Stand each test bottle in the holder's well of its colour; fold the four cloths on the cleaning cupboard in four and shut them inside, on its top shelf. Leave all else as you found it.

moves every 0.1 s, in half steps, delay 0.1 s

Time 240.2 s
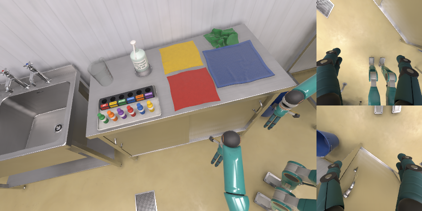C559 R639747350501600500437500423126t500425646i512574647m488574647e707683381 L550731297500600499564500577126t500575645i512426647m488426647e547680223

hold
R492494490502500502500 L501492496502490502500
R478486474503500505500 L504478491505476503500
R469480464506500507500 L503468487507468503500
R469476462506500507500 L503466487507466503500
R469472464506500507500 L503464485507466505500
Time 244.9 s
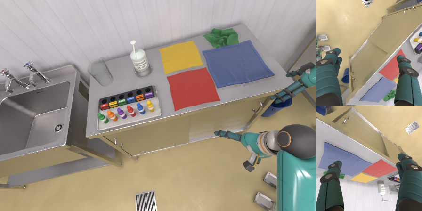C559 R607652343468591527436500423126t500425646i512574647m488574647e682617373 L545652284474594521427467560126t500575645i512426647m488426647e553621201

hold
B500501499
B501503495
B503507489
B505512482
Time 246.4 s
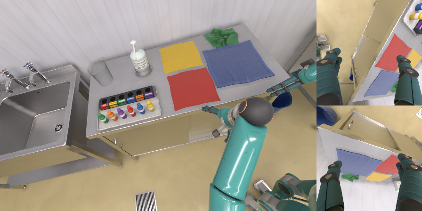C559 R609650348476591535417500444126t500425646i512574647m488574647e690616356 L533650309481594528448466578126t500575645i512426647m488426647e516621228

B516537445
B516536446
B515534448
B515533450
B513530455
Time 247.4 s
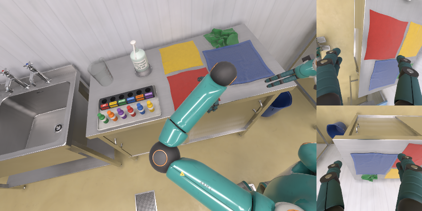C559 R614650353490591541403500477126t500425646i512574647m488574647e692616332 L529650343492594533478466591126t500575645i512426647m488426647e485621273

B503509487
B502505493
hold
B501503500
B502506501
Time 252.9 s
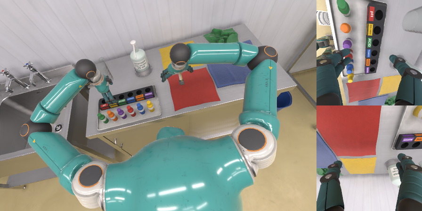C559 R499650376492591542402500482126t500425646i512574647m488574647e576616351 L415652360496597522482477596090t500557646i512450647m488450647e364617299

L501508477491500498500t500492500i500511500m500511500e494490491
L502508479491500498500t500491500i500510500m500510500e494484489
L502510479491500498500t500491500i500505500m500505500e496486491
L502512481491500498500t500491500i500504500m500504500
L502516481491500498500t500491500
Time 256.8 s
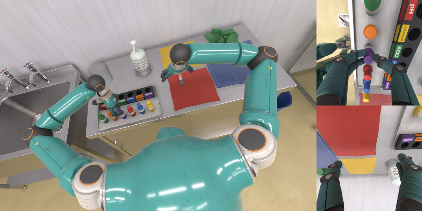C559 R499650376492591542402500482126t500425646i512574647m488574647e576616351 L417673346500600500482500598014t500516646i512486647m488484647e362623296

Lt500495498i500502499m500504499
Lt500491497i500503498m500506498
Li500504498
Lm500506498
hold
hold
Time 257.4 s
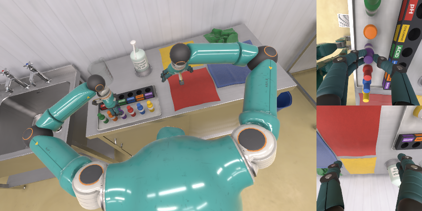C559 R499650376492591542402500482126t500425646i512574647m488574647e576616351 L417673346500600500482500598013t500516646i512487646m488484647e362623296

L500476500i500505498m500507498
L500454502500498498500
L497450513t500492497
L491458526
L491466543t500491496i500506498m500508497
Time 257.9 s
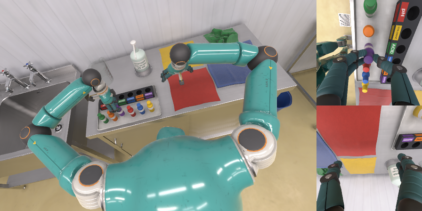C559 R499650376492591542402500482126t500425646i512574647m488574647e576616351 L416664348500600500481500598013t500516646i512487646m488485647e363620296

L495472552
L505482550e524482534
L517492541e525476531
L528496533e525484531
L535498529
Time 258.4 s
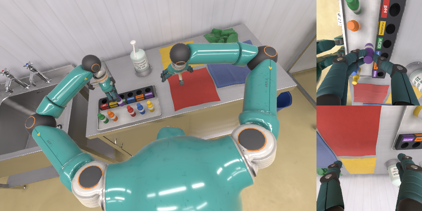C559 R499650376492591542402500482126t500425646i512574647m488574647e576616352 L418659360500600500481500598012t500515645i512487646m488485647e368616304

L541502530
L546498531
L548498530
L550500530
L552500530
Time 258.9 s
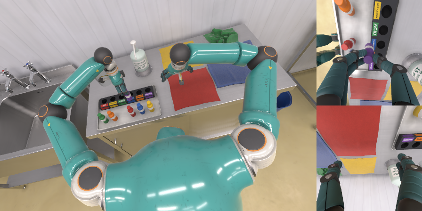C559 R499650376492591542402500482126t500425646i512574647m488574647e576616352 L430659368500600500481500598012t500515645i512487646m488485647e378615314

L552500530
L550500530
L550498532
L548498532
L544502531
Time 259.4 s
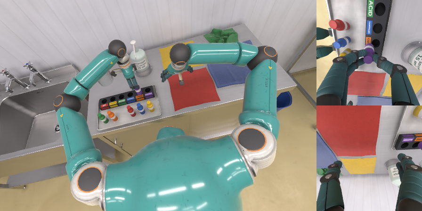C559 R499650376492591542402500482126t500425646i512574647m488574647e576616352 L444659377500600500481500598012t500515645i512487646m488485647e390615324

L537512531
L533520530
L521514520
hold
hold
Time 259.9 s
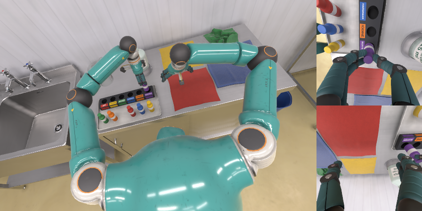C559 R499650376492591542402500482126t500425646i512574647m488574647e576616352 L452662383500600500481500598012t500515645i512487646m488485647e401616329

hold
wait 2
L500502502
L500504502
L501506504500502500500
L501504506
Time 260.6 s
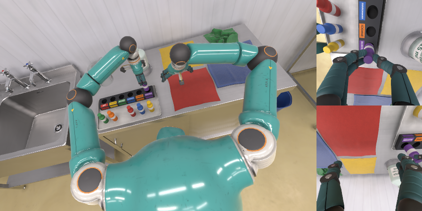C559 R499650376492591542402500482126t500425646i512574647m488574647e576616352 L452662384500600500481500598012t500515645i512487646m488485647e402616329

L503506503
L502508502
L500510500
L498510500
L500512500
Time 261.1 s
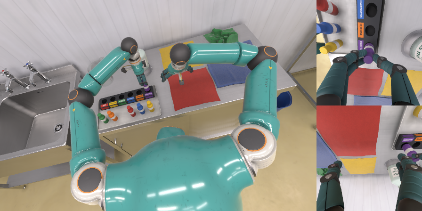C559 R499650376492591542402500482126t500425646i512574647m488574647e576616352 L452664384500600500482500598012t500515645i512487646m488485647e402617329

L500512500
L500512500
L500510500
L500510500
L500512500
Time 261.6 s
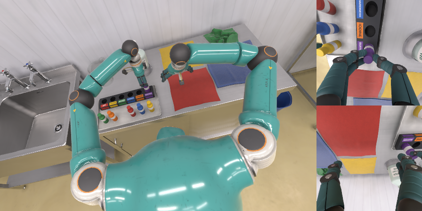C559 R499650376492591542402500482126t500425646i512574647m488574647e576616352 L452668384500600500482500598012t500515645i512487646m488485647e402619329

L500512500
L500510500
L500510500
L500512500
L500512500
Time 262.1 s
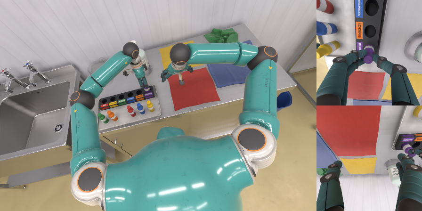C559 R499650376492591542402500482126t500425646i512574647m488574647e576616352 L452671384500600500482500598012t500515645i512487646m488485647e402620329

L500512500
L500510500
L500500500
hold
hold
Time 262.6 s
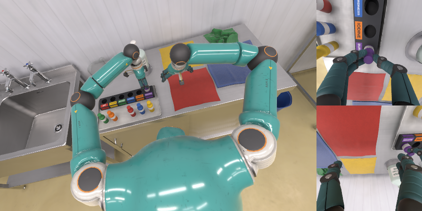C559 R499650376492591542402500482126t500425646i512574647m488574647e576616352 L452672384500600500482500598012t500515645i512487646m488485647e402621329

hold
L500500498
hold
Lt500494498i500504499m500506498
Lt500498499i500501499m500502499
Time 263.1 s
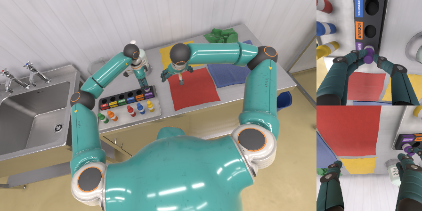C559 R499650376492591542402500482126t500425646i512574647m488574647e576616352 L452672384500600500482500598013t500516645i512487646m488485647e402621329

Lt500501500i500499500m500499500
Lt500502500i500498500m500498500
Lt500503500i500497500m500497500
Lt500504500i500495500m500496500
Lt500512500i500487500m500488500
Lt500511500i500487500
hold
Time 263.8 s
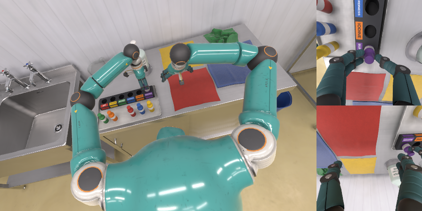C559 R499650376492591542402500482126t500425646i512574647m488574647e576616352 L452672384500600500482500598030t500525645i512478646m488477647e402621329

hold
hold
hold
hold
L502474500
L502450500
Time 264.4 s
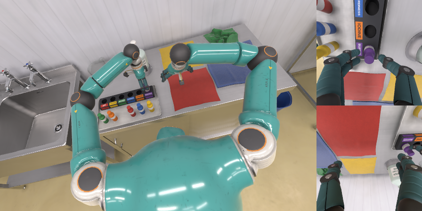C559 R499650376492591542402500482126t500425646i512574647m488574647e576616352 L452672384500600500482500598042t500530645i512471646m488471647e402621329

L503452487
L508470470
L510480451
L513484438498500500500
L514492433
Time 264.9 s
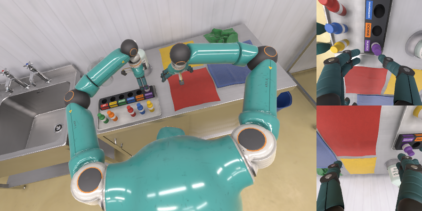C559 R499650376492591542402500482126t500425646i512574647m488574647e576616352 L454662376500600500482500598042t500530645i512471646m488471647e399616328

L514498435
L513506440
L512512444
L512518444
L513520448
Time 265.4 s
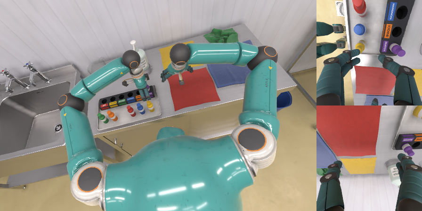C559 R499650376492591542402500481126t500425646i512574647m488574647e576616352 L457663360500600500482500598042t500530645i512471646m488471647e393617325

L507514468
hold
hold
hold
L499510496
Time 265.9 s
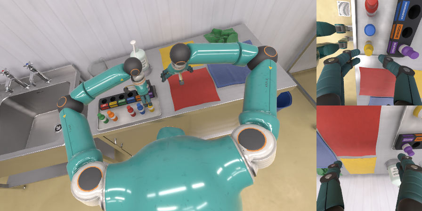C559 R499650376492591542402500482126t500425646i512574647m488574647e576616352 L459665354500600500482500598042t500530645i512471646m488471647e391619324

L496520493
L495526495
L498524498
L500524500
L502524500
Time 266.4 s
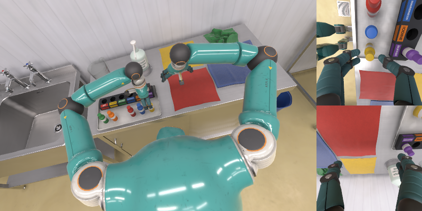C559 R499650376492591542402500482126t500425646i512574647m488574647e576616352 L458670353500600500482500598042t500530645i512471646m488471647e390622323

L500514500
L500504500
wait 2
Lt500495500i500504500m500505500
hold
Li500504500m500505500
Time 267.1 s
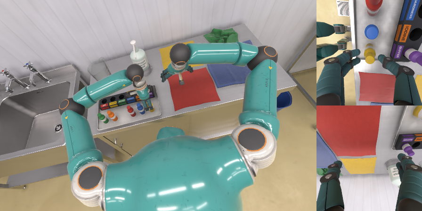C559 R499650376492591542402500482126t500425646i512574647m488574647e576616352 L458673353500600500482500598038t500528645i512473646m488473647e390623323

Lt500496500i500504500m500505500
Lt500496500i500504500m500505500
Lt500496500i500504500m500505500
Lt500496501i500504501m500505500
Lt500496501i500504501m500505500
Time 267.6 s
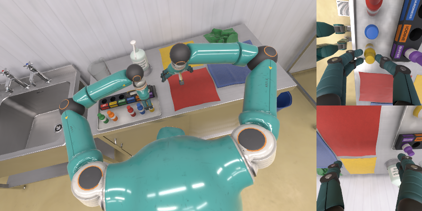C559 R499650376492591542402500482126t500425646i512574647m488574647e576616352 L458673353500600500482500598026t500522645i512478646m488480647e390623323

Lt500495500i500504500m500505500
Lt500494500i500506500m500505500
Lt500494500i500506500m500506500
Lt500499500i500505500m500501500
Li500506500
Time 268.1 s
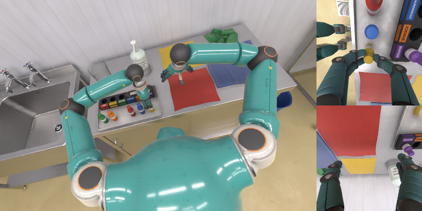C559 R499650376492591542402500482126t500425646i512574647m488574647e576616352 L458673353500600500482500598015t500516647i512485647m488484648e390623323

Li500506500
Lt500496499i500501500m500503499
Lt500492497i500502498m500505498
Lt500490497i500503498m500507498
Li500505498
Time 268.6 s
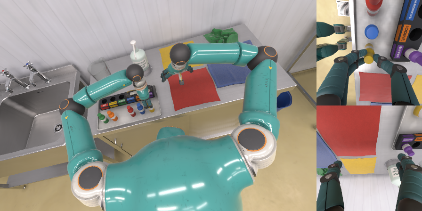C559 R499650376492591542402500482126t500425646i512574647m488574647e576616352 L458673353500600500482500598013t500516646i512487647m488485647e390623323

Lt500492497i500505498
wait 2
L498478500
L497456503
L496450517502500500500
L491458533
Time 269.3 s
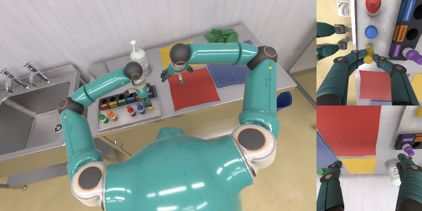C559 R499650376492591542402500482126t500425646i512574647m488574647e576616352 L458668353500600500482500598013t500516646i512487647m488485647e390621323

L484464549t500492497i500506498m500509497
L480472556t500491497
L473482547t500490496i500507497m500510496
L468492534
L459496519
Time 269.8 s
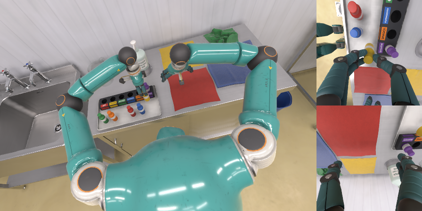C559 R499650376492591542402500482126t500425646i512574647m488574647e576616352 L453660365500600500482500598012t500516646i512488647m488485647e392616324

L455498508m500509497
L448500497
L443500490
L437500485
L436500481
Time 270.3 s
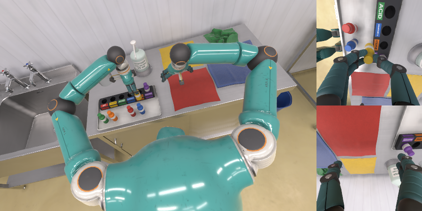C559 R499650376492591542402500481126t500425646i512574647m488574647e576616352 L440659367500600500482500598012t500516646i512488646m488485647e384616319

L434500478
L434498478
L434500478
L436500479
L435500484
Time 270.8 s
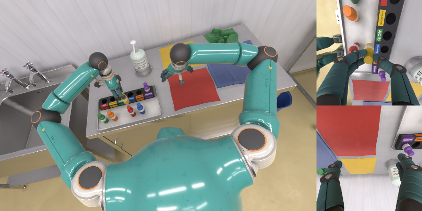C559 R499650376492591542402500481126t500425646i512574647m488574647e576616352 L422659362500600500482500598012t500516646i512488646m488485647e371616308

L438498489
L444500498
L450500505
L456500516
L461500527
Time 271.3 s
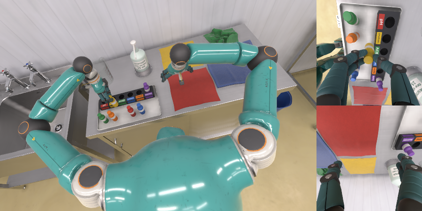C559 R499650376492591542402500482126t500425646i512574647m488574647e576616352 L406659360501600500482500598012t500516646i512488646m488485647e364615299

L470502541
L477504552
L483510553
L488516546
L492510528
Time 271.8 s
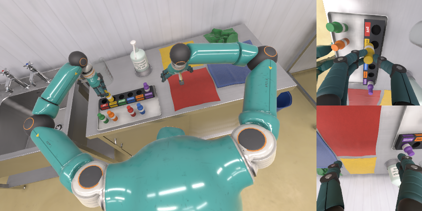C559 R499650376492591542402500482126t500425646i512574647m488574647e576616352 L399661371501600499482501598012t500516646i512488646m488485647e368616304

L498504511
hold
hold
hold
hold
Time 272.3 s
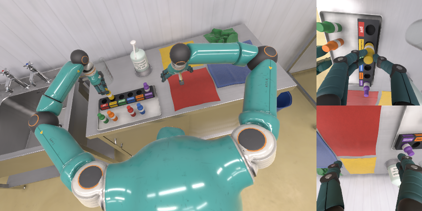C559 R499650376492591542402500482126t500425646i512574647m488574647e576616352 L398662375500600500482500598012t500516646i512488646m488485647e370617306

L498502500
L498504498
L498508498
L500510500
L500512500
L500512500
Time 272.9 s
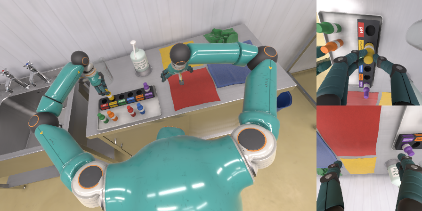C559 R499650376492591542402500482126t500425646i512574647m488574647e576616352 L397664375500600500482500598012t500516646i512488646m488485647e369618306

L500510500
L500510500
L500512500
L500512500
L500510500
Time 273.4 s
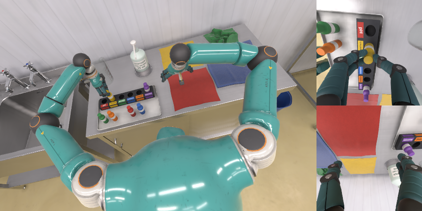C559 R499650376492591542402500482126t500425646i512574647m488574647e576616352 L397667375500600500482500598012t500516646i512488646m488485647e369619306

L500510500
L500512500
L500512500
L500510500
L500510500
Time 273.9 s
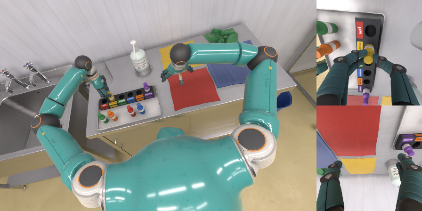C559 R499650376492591542402500482126t500425646i512574647m488574647e576616352 L397670375500600500482500598012t500516646i512488646m488485647e369620305

L500512500
L500512500
L500510502
L500500500
hold
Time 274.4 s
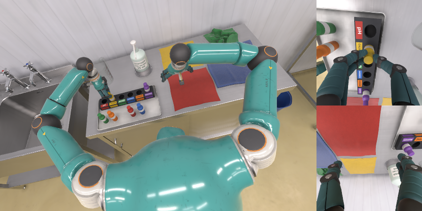C559 R499650376492591542402500482126t500425646i512574647m488574647e576616352 L397672375500600500482500598012t500516646i512488646m488485647e369621305

hold
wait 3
Lt500495498i500503499m500505498
Lt500499500i500501500m500501500
L502500500t500501500i500499500m500499500
Lt500502500i500497500m500497500
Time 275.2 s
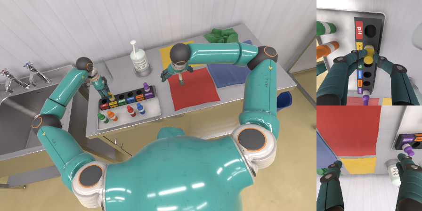C559 R499650376492591542402500482126t500425646i512574647m488574647e576616352 L397672375500600500482500598014t500517646i512487646m488485647e369621305

Lt500503500i500496500m500496500
Lt500507500i500491500m500493500
Lt500513499i500486500m500488499
Lt500510499
hold
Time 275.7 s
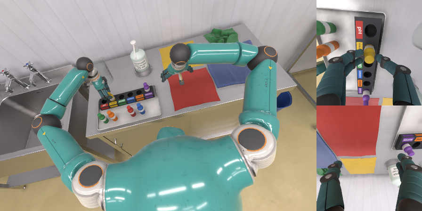C559 R499650376492591542402500482126t500425646i512574647m488574647e576616352 L398672375500600500482500598033t500526646i512477647m488475647e369621305

Lt500502500m500497500
hold
Li500499500
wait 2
L498474500502500502500
L498452498
L501452485
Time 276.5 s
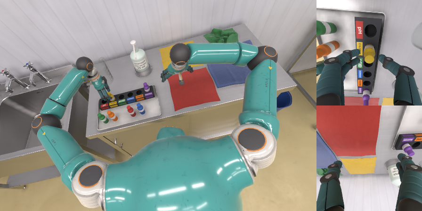C559 R499650376492591542402500482126t500425646i512574647m488574647e576616352 L397670375500600500482500598042t500530645i512471646m488471647e369621305

L506470470
L510480451
L511486436
L514492431
L512500436
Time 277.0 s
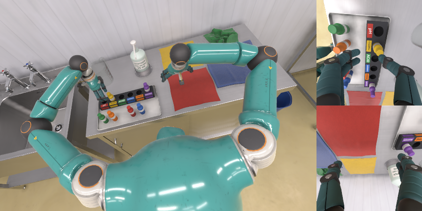C559 R499650376492591542402500481126t500425646i512574647m488574647e576616352 L399662365500600501482499598042t500530645i512471646m488471647e364616299

L511506440
L510512444
L512518444
L511522448
L506514470
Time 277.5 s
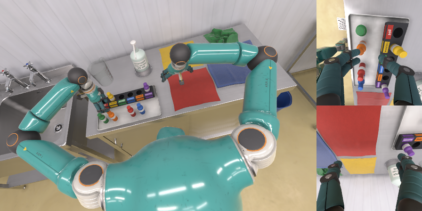C559 R499650376492591542402500481126t500425646i512574647m488574647e576616352 L402664348500600501482499598042t500530645i512471646m488471647e358615288

L502506489
L500500500498500500500
hold
hold
hold
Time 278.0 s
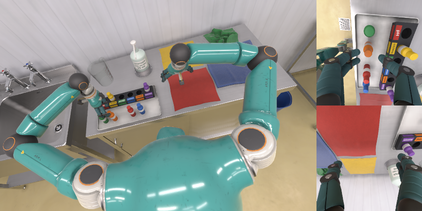C559 R499650376492591542402500482126t500425646i512574647m488574647e576616352 L403666344499600501482499598042t500530645i512471646m488471647e357615285

L500510500500500498500
L500520500
L500524498
L500522500
L500522500
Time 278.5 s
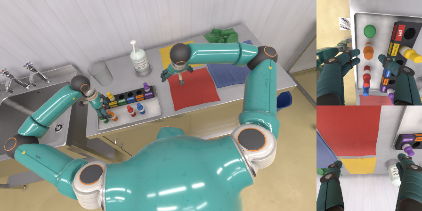C559 R499650376492591542402500482126t500425646i512574647m488574647e576616352 L403669344500600500482500598042t500530645i512471646m488471647e357617285

L500522500
L500514500
hold
hold
Lt500496500i500504500m500504500
Lt500495500i500505500m500505500
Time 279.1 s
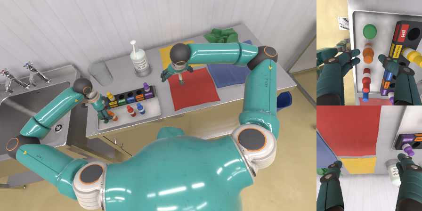C559 R499650376492591542402500482126t500425646i512574647m488574647e576616352 L403673344500600500482500598042t500530645i512471646m488471647e357618285

Lt500495500m500505500
Lt500495500i500505500m500505500
Lt500495500i500505500m500505500
Lt500495500i500505500m500505500
Lt500495500i500505500m500505500
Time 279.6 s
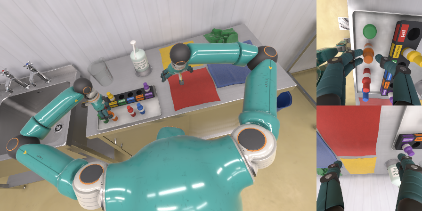C559 R499650376492591542402500482126t500425646i512574647m488574647e576616352 L403673344500600500482500598027t500522645i512478646m488478647e357618285

Lt500495500i500505500m500505500
Lt500495500i500505500m500505500
Lt500495500i500505500m500505500
Lt500495500i500505500m500505500
Lt500501500i500505500m500500499
